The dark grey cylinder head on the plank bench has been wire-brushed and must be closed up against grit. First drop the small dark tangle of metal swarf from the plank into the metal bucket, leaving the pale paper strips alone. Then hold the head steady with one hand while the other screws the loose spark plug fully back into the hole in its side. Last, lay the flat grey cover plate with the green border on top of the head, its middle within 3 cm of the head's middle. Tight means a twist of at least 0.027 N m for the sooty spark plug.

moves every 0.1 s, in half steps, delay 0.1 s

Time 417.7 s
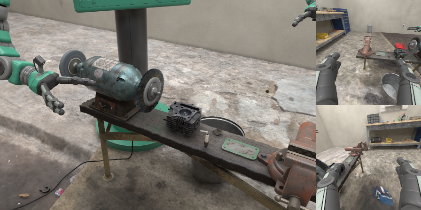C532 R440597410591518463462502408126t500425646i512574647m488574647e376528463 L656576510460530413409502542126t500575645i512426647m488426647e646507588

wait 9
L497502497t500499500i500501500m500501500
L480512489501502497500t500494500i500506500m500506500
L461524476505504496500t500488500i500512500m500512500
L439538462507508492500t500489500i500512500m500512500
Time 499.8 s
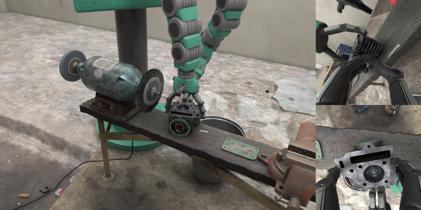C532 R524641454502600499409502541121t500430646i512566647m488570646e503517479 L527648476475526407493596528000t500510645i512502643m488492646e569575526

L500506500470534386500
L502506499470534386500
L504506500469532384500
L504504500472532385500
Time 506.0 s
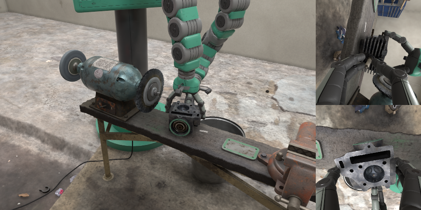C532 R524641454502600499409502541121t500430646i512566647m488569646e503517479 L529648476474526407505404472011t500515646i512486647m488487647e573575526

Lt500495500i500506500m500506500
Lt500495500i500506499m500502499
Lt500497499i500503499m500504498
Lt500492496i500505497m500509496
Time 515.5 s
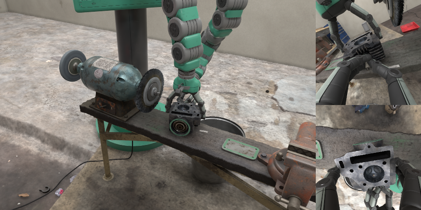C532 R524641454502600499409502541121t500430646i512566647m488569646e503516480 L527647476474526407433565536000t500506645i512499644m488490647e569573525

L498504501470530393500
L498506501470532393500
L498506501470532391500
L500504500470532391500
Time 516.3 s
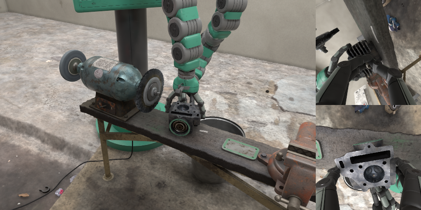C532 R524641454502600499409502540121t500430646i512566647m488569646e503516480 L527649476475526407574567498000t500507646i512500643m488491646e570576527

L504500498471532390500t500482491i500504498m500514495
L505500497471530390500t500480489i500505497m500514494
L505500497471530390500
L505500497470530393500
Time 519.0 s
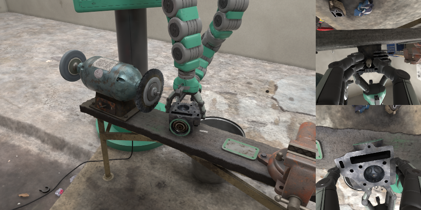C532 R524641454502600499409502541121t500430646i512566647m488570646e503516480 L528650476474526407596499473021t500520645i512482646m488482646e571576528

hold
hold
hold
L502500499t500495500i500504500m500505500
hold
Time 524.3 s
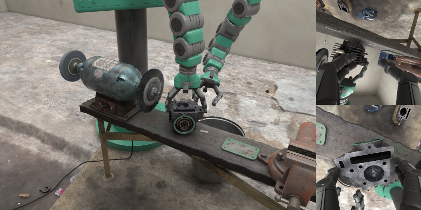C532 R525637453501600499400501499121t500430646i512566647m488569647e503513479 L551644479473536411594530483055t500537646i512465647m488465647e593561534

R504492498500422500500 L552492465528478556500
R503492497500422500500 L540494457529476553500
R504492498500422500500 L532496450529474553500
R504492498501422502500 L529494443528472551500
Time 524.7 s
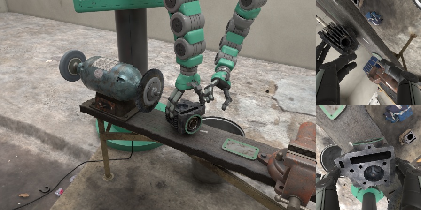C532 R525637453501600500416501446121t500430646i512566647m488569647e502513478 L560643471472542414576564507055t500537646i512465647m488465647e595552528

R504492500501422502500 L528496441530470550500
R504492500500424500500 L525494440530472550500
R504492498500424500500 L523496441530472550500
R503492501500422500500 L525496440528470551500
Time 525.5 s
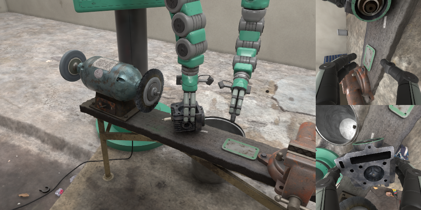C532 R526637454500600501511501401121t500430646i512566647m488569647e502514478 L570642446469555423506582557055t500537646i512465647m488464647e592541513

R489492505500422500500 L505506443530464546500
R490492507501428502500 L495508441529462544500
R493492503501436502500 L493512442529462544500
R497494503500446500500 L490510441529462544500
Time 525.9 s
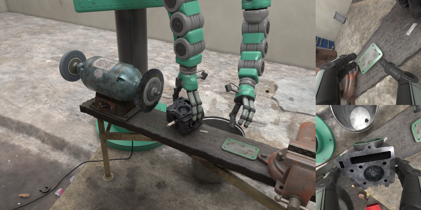C532 R524637455499600501559501419121t500430646i512566647m488569647e501513478 L570644434469561427466564568055t500537646i512465647m488464647e588542506

R499496503500456500500 L491510442531460543500
R499500503500470500500 L491508442529462539500
R500502500500480500500 L491512447526464538500
R500504500 L494510452523468536500
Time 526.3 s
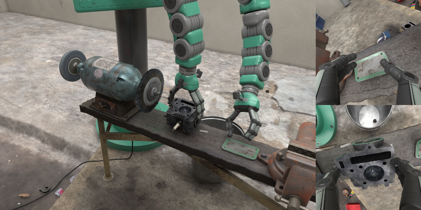C532 R524638455499600501577501436121t500430646i512566647m488569647e500515478 L569647423469567432433535566055t500537646i512465647m488464647e584544500

R500504500 L492508458520472530500
R498504501 L496506467517478523500
R500504500497500499500 L495506476513482518500
R500502500 L500504487508488512500
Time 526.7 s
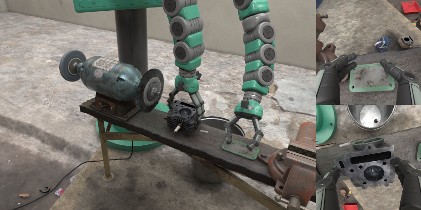C532 R524640455500600501577501437121t500430646i512566647m488569647e500517478 L568648416467569436419514557055t500537646i512465647m488464647e580547495

R498500501500498500500
R498498501
hold
hold
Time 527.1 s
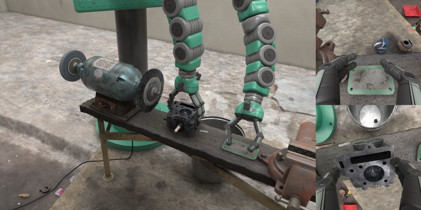C532 R524641455500600501578501437121t500430646i512566647m488569647e500517478 L567648415467570436418512555055t500537646i512465647m488464647e580548495

hold
R500506500t500514504i500487503m500488503 L493510490
Rt500501500i500499500m500499500 L486520480
Rt500499500i500501500m500501500 L486528480
Rt500499500i500502500m500501500 L492526484
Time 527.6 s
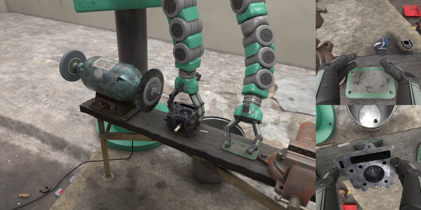C532 R524641455500600500578500437124t500428646i512567647m488570646e500517478 L566651413467570436418511555055t500537646i512465647m488464647e578553494

Rt500499501m500502501 L497526493
Rt500499501i500502501m500502501 L499522498
Rt500493497i500509498m500507498 L503512505497498499500
R500498500t500485492i500514494m500511494 L507504515499496498500
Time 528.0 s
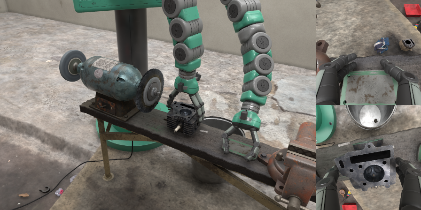C532 R524641455500600501578501437126t500425646i512571647m488574646e500517478 L565656412467570436418512555055t500537646i512465647m488464647e577558494

R500480500t500489493 L509500520500494500500
R500458500t500495496 L509500520500492500500
R503434501497500499500i500503498 L506502523500492500500
R505418502494500496500t500501501 L505502526500494500500
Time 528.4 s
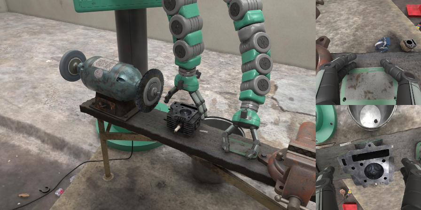C532 R523636455500600501578501437126t500414639i512583642m488584641e500510479 L567656415470569434415512551055t500537646i512465647m488464647e579555496

R509406505492500493500t500501501 L505500524500494500500
R508398507489500490500 L505500524500494500500m500501499e513492518
R506392508485500487500 L500500524498494501500e511494519
R496394511482500484500 L501500526498494501500e508494518
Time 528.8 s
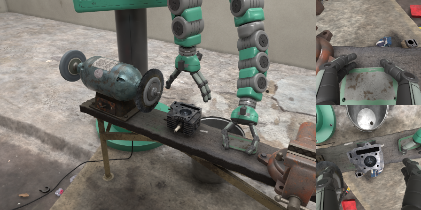C532 R525616456506600493578491438126t500415640i512584641m488584641e500489488 L568656420473569433413512547054t500536645i512465647m488464647e581553500

R486404513477500480500 L499500522498494501500e505494515
R476416520474500477500 L499500522498494501500
R467424524469500475500 L497500523498494501500
R462428526465500472500 L497500523498494501500m500500501
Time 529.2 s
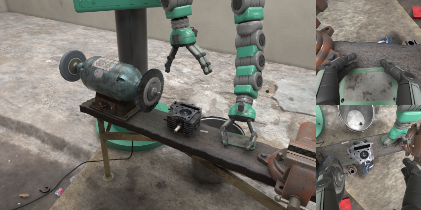C532 R522597459522595476574468441126t500415640i512584641m488584640e489471496 L567656425476568431411512543054t500536646i512465647m488465646e582552503

R458432528465500472500 L499500522498494501500
R459436530467500471500 L497502523500494500500
R463442526470500474500 L498502519500496500500
R470456520475502479500e439500510 L500500509500498500500
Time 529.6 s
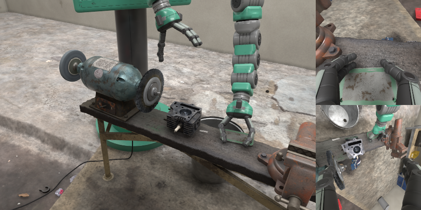C532 R515584464538582457566444451126t500415640i512584641m488584640e472465498 L567656429478567429409512539055t500536646i512465647m488464647e581551504

R481470511483502486500 L501500502
R492486502
hold
R499502498 Lm500501499
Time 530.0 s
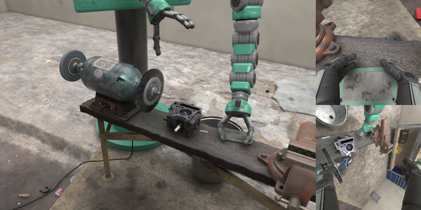C532 R511576466546571447559431458126t500415640i512584641m488584640e464465499 L567656430479567429409512539055t500536646i512465647m488464647e581551504

Lm500502499
hold
L500500500500498500500
L502500504500494500500
L503500507500490500500
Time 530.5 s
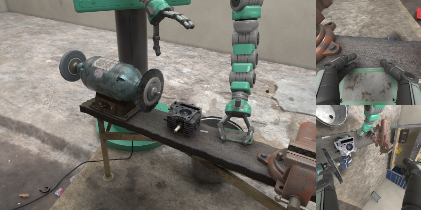C532 R511577466546571447559431458126t500415640i512584641m488584640e464465499 L567656430480567428408512537054t500537646i512465647m488465646e580550504

L503500507500490500500
L503500505500492500500
L500494500m500500501
L498484496
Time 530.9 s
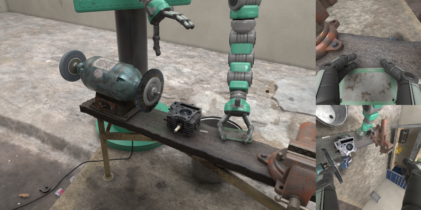C532 R511577466546571447559431458126t500415640i512584641m488584640e464465499 L568656432484567427406512532054t500537646i512465647m488465646e578549503

L499476494
L499474498499502498500
L506474523493508490500
L515474552488514479500m500499500
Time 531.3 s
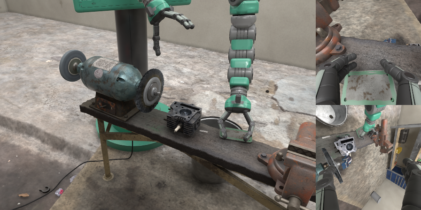C532 R511577466546571447559431458126t500415640i512584641m488584640e464465499 L568650432485566426407516534054t500537646i512465647m488465647e578544503

L524482581484520470500
L531486591480524465500
L530496594478528462500
L525504583477530460500
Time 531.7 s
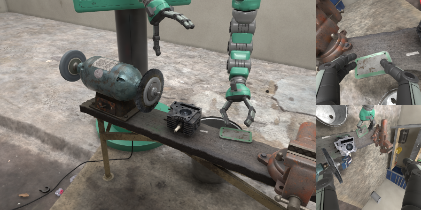C532 R511577466546571447559431458126t500415640i512584641m488584640e464465499 L574647450488559421420542543055t500537646i512465647m488464647e584543512

L515514552476532456500
L507524525475532454500
L501528506475534454500
L503528503472534453500
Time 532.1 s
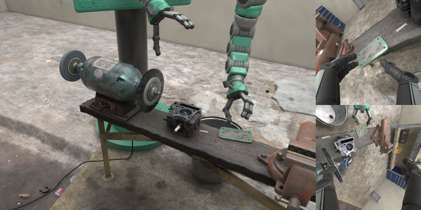C532 R511577466546571447559431458126t500415640i512584641m488584640e464465499 L576651456486549414449571549055t500537646i512465647m488464647e592554522

L502528504472532453500
L503526505475532454500e532568551
L501526502476532456500
L503524497476528458500
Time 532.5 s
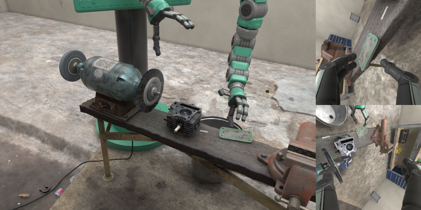C532 R511577466546571447559431458126t500415640i512584641m488584640e464465499 L576656457480538410486590541055t500537646i512465647m488464647e599568532

L498522496481522467500
L500514496487516477500
L499508498494510487500e500514496
L499504498497504495500e497504488
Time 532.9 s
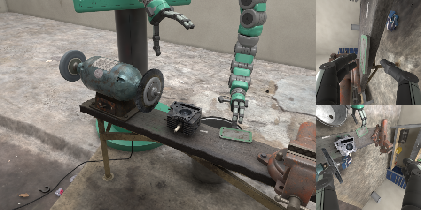C532 R511577466546571447559431458126t500415640i512584641m488584640e464465499 L576659456475533409508594532055t500537646i512465647m488464647e601575535

Le496500491
hold
hold
L500500500
L499500498t500497500i500503500m500503500
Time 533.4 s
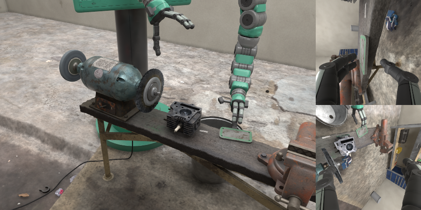C532 R511577466546571447559431458126t500415640i512584641m488584640e464465499 L575659456475533409508594532055t500537646i512465647m488464647e601575534

L498500490t500495500i500505500m500506500
L496500482t500495500i500505500
L494500478499502498500t500495500i500505500m500506500
L494500478t500495500i500505500m500506500
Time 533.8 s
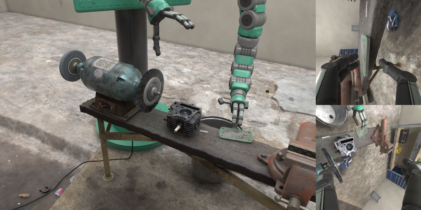C532 R511577466546571447559431458126t500415640i512584641m488584640e464465499 L575659453474533409509595531045t500532646i512470647m488470647e599575532

L496502482t500495500i500505500m500506500
L496502486t500495500i500505500m500506500
L496502491t500494500i500505500m500506500
L497500495t500495500i500505500m500506500e492498488
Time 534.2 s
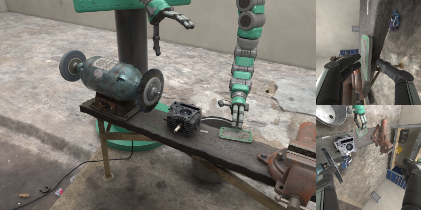C532 R511577466546571447559431458126t500415640i512584641m488584640e464465499 L574659449474533409509595531032t500525646i512476647m488477647e598576530

Lt500494500i500505500m500506500
Lt500494500i500505500m500506500
Lt500495500i500505500m500506500
Lt500495500i500505500m500506500
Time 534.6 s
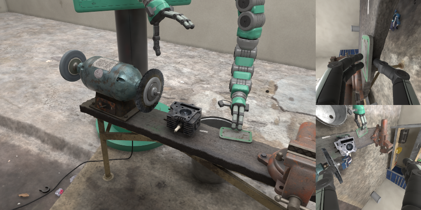C532 R511577466546571447559431458126t500415640i512584641m488584640e464465499 L574659449474533409509595531018t500518646i512481647m488484647e597575529

Lt500495500i500505500m500506500
Lt500495500i500505500m500506500
Lt500495500i500505500m500507500
Lt500497500i500506500m500502499
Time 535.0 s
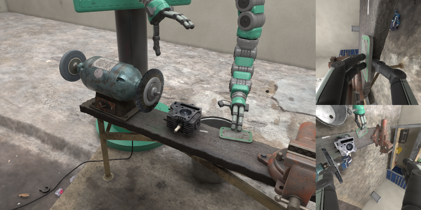C532 R511577466546571447559431458126t500415640i512584641m488584640e464465499 L574659449474533409509595531008t500513646i512487647m488489648e597575529

Lt500500499i500506500
Lt500500499i500503499
L500498500t500489496i500506497m500511496
L500486500t500480491i500513494m500517493
L501470502498502501500t500474486i500518491m500521490
